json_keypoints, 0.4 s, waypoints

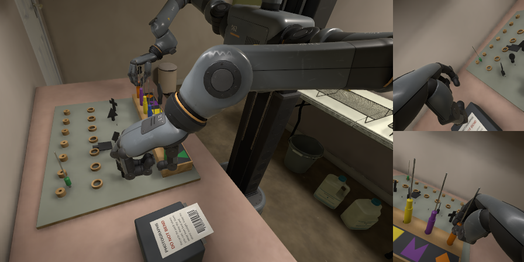R 465 -203 938, 26 29 -92, 96 -2 26, 0, tips 18 39 122, 24 54 123, 6 56 125, -14 44 56. L 569 352 1024, 0 0 -100, -96 28 0, 20, tips 17 -21 108, 26 -72 109, 6 -44 74, -13 -40 66. Base. Camera 621 606 1315, -40 -69 -60, -90 43 10
{"right": {"points": [433.7, -238.0, 1048.8, 454.9, -202.8, 935.6, 474.2, -203.2, 940.9], "thumb": [17.8, 39.2, 122.1], "index": [24.2, 54.3, 123.5], "middle": [5.6, 56.0, 125.1], "ring": [-13.6, 43.5, 55.8]}, "left": {"points": [568.6, 352.1, 1144.2, 550.0, 357.8, 1024.1, 588.2, 346.5, 1024.3], "thumb": [17.1, -21.4, 108.0], "index": [26.2, -71.7, 109.1], "middle": [5.6, -43.7, 74.4], "ring": [-13.1, -40.1, 66.5]}, "base": [0.0, 0.0, 0.000]}

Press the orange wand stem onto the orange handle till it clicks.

{"right": {"points": [435.1, -238.1, 1040.2, 455.8, -202.9, 927.0, 475.1, -203.4, 932.1], "thumb": [22.8, 73.3, 103.1], "index": [23.2, 38.3, 115.5], "middle": [5.6, 34.0, 113.0], "ring": [-13.5, 43.1, 56.2]}, "left": {"points": [570.3, 351.6, 1143.3, 551.3, 357.4, 1023.3, 589.9, 346.0, 1023.4], "thumb": [17.1, -20.8, 108.5], "index": [26.4, -72.1, 108.5], "middle": [5.6, -43.7, 74.6], "ring": [-13.2, -40.1, 66.6]}}
